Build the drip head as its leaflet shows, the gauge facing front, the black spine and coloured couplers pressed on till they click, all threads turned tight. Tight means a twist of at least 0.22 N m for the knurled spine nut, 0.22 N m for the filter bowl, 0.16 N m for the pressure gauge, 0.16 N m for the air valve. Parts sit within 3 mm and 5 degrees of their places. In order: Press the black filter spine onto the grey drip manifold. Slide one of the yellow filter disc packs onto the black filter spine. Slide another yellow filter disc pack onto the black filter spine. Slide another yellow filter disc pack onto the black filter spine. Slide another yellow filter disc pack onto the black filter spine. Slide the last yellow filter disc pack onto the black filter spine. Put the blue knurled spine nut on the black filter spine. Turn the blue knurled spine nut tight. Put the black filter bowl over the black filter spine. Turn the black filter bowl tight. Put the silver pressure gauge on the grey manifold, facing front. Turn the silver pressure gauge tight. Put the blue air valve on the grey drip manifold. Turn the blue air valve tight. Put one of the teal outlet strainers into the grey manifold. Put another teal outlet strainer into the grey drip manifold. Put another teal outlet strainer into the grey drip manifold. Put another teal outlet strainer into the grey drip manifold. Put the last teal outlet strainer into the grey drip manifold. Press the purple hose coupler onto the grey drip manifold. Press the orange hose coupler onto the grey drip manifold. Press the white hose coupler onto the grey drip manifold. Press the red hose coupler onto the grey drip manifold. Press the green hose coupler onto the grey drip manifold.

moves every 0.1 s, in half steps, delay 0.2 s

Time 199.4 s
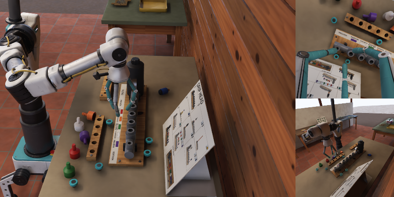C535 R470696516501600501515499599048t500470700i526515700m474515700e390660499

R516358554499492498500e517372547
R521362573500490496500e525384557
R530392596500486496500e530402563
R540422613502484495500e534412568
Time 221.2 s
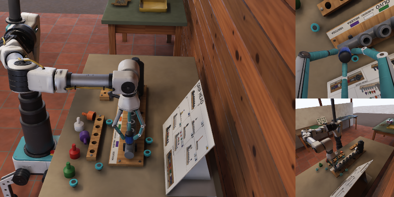C535 R479728509500600500570500572041t500473699i524513699m477513699e390654500

R497496503500368500500t500499500i500501500
R496496502499366498500e504504500
R496498502499366498500m499500500
R496496502499366498500
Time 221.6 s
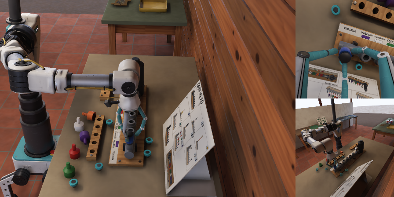C535 R479728509500600500505500600043t500472699i524514699m476514699e390655500

R497498503500368500500
R499496503500368500500
R499498503500366500500e505504502
R496496502500366500500
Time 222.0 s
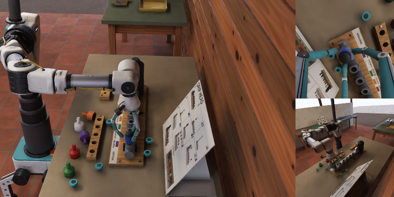C535 R479728509500600500423500563044t500472699i524514699m475514699e390656499

R496496502499366498500
R499496503499366498500
R499498503500366500500e503500503
R499496503500366500500
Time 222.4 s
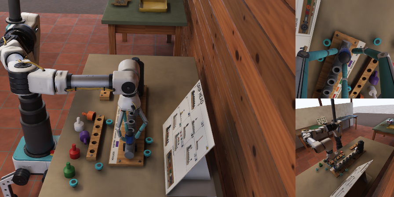C535 R479728509500600500400500495044t500472699i524514699m475514699e390656499

R497496503500368500500
R497496503500368500500
R496498502500366500500
R498498501500366500500
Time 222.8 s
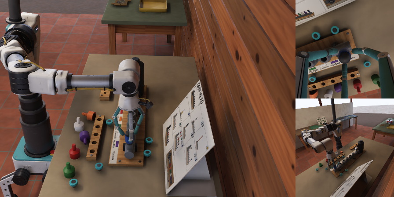C535 R479728509500600500444500417044t500472699i524514699m475514699e390656499

R498496501500366500500e501502502
R497496503500366500500
R497496503500370500500
R497496503502388499500
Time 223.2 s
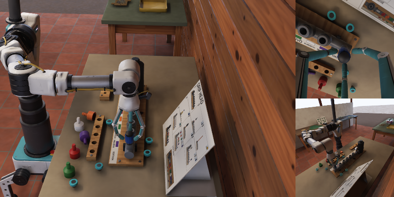C535 R479728509500600500525500403044t500472699i524514699m475514699e390657499

R498498501502410499500
R498498501500446500500
R499496503500474500500
hold
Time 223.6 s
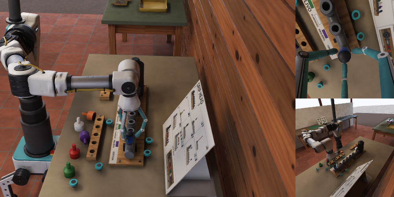C535 R479728508500600500568500427044t500472699i524514699m475514699e390658499

R497496503
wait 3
R497498503500502500500t500504500i496497500m504498500
R497498503500504500500
R497498503500508500500t500504500i496497500
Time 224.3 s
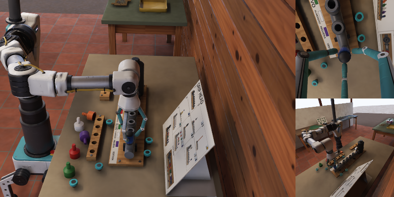C535 R479728509500600500569500428044t500472699i524514699m475514699e390658499

R498496501499514498500t500500501i499500500m501500500
R498496501499530498500t500507498i490495497m509495497
R498496501500552500500t500515495i481489493m519489494
R499496503500586500500t500512496i485492495m513492496
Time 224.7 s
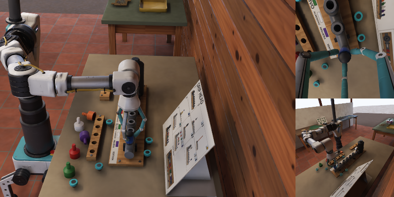C535 R479728509500600500565500424035t500475700i520512699m479512699e390658499

R499496503498614501500t500513496i483491494m514491495
R499496503498630501500t500515496i480490493m517489494
R499496503500636500500t500517495i478489492m519488493
R499496503500638500500
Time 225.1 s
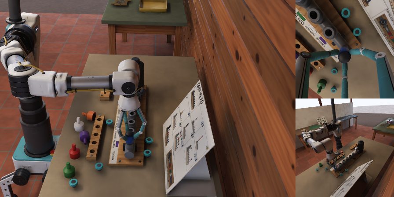C535 R479728509500600500504500400031t500477699i519510699m482511698e390658499

R499496503500640500500t500517495i479488492m521487492
R499496503500638500500t500519494i477486491m524486491
R499496503499638498500t500521493i474485489m526484489
R498496501499638498500i473484489m527483489
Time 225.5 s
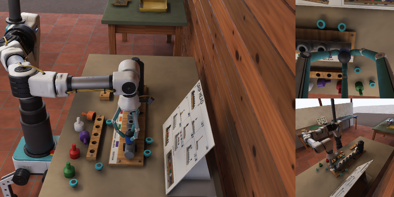C535 R479728509499600500435500424030t500478699i518511699m482511698e390659499

R499496503500638500500i474485489m526483489
R499496503500638500500t500520494
R499496503500640500500
R498496501498640501500
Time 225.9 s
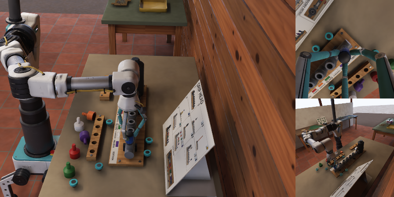C535 R479728509500600501401500511030t500479698i518511699m482511698e390660499

R498496501498638501500
R498496501500638500500t500519494m525483489
R498496501499638498500
R498496501500638500500
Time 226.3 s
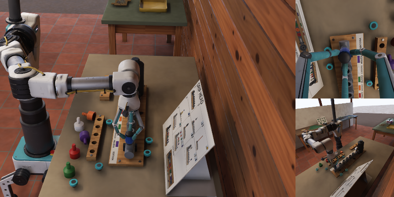C535 R479728509500600500443500582030t500479698i518511699m482512698e390660499

R500496500498638501500
R500496500500638500500
R498496501500640500500
R498496501500640500500
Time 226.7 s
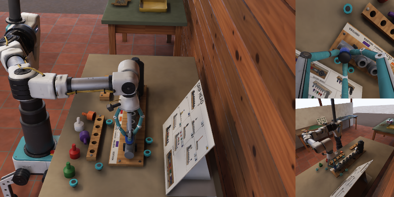C535 R479728509500600500525500597030t500479698i518511699m482512698e390661499

R498496501498636501500
R498496501498616501500
R498496501500592500500
R497496499500556500500
